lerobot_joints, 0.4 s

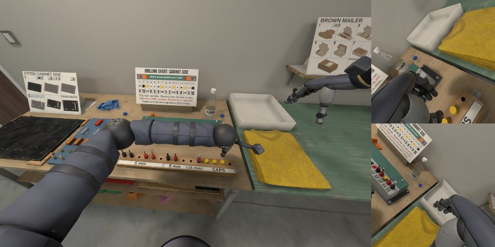R joints 1 113 13 108 108 -59 13, 479 -400 336, 0 0 -100, 98 17 0, 96, tips 15 -12 123, 21 106 124, 4 106 125, -13 107 122, -28 104 102. L joints 81 -1 -90 94 46 -78 72, 472 -176 116, 0 0 -100, -89 46 0, 28, tips 15 -25 124, 21 -69 125, 4 -68 125, -13 -69 121, -28 -71 110. Torso joints 661. Base. Camera 133 -1 581, 75 0 -66, -1 -100 0
{"right_j1.pos": 1.3, "right_j2.pos": 112.7, "right_j3.pos": 12.6, "right_j4.pos": 107.8, "right_j5.pos": 108.1, "right_j6.pos": -59.3, "right_j7.pos": 13.1, "right_grip.pos": 100, "right_thumb_x.pos": 15.0, "right_thumb_y.pos": -12.0, "right_thumb_z.pos": 123.1, "right_index_x.pos": 21.1, "right_index_y.pos": 105.7, "right_index_z.pos": 124.2, "right_middle_x.pos": 4.0, "right_middle_y.pos": 106.3, "right_middle_z.pos": 125.3, "right_ring_x.pos": -12.5, "right_ring_y.pos": 106.7, "right_ring_z.pos": 121.6, "right_little_x.pos": -28.2, "right_little_y.pos": 104.4, "right_little_z.pos": 102.2, "left_j1.pos": 80.8, "left_j2.pos": -1.5, "left_j3.pos": -90.1, "left_j4.pos": 94.0, "left_j5.pos": 45.8, "left_j6.pos": -77.7, "left_j7.pos": 71.7, "left_grip.pos": 30, "left_thumb_x.pos": 15.4, "left_thumb_y.pos": -25.2, "left_thumb_z.pos": 124.4, "left_index_x.pos": 20.9, "left_index_y.pos": -68.7, "left_index_z.pos": 125.4, "left_middle_x.pos": 4.0, "left_middle_y.pos": -68.5, "left_middle_z.pos": 125.2, "left_ring_x.pos": -12.9, "left_ring_y.pos": -69.0, "left_ring_z.pos": 121.5, "left_little_x.pos": -27.6, "left_little_y.pos": -71.2, "left_little_z.pos": 109.6, "t1.pos": 661.5, "forward.pos": 0.0, "left.pos": 0.0, "turn_left.pos": 0.0}

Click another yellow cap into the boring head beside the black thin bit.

{"right_j1.pos": 1.4, "right_j2.pos": 112.7, "right_j3.pos": 12.6, "right_j4.pos": 107.7, "right_j5.pos": 108.2, "right_j6.pos": -59.4, "right_j7.pos": 13.0, "right_grip.pos": 100, "right_thumb_x.pos": 14.9, "right_thumb_y.pos": -12.0, "right_thumb_z.pos": 123.1, "right_index_x.pos": 21.1, "right_index_y.pos": 105.6, "right_index_z.pos": 124.3, "right_middle_x.pos": 3.9, "right_middle_y.pos": 106.3, "right_middle_z.pos": 125.3, "right_ring_x.pos": -12.6, "right_ring_y.pos": 106.7, "right_ring_z.pos": 121.6, "right_little_x.pos": -28.2, "right_little_y.pos": 104.3, "right_little_z.pos": 102.2, "left_j1.pos": 72.2, "left_j2.pos": -2.7, "left_j3.pos": -92.9, "left_j4.pos": 91.4, "left_j5.pos": 37.0, "left_j6.pos": -75.4, "left_j7.pos": 72.4, "left_grip.pos": 29, "left_thumb_x.pos": 15.3, "left_thumb_y.pos": -25.3, "left_thumb_z.pos": 124.4, "left_index_x.pos": 21.6, "left_index_y.pos": -68.7, "left_index_z.pos": 125.4, "left_middle_x.pos": 4.1, "left_middle_y.pos": -69.2, "left_middle_z.pos": 125.2, "left_ring_x.pos": -12.9, "left_ring_y.pos": -68.6, "left_ring_z.pos": 121.4, "left_little_x.pos": -27.6, "left_little_y.pos": -71.4, "left_little_z.pos": 109.6, "t1.pos": 661.2, "forward.pos": 0.0, "left.pos": 0.0, "turn_left.pos": 0.0}
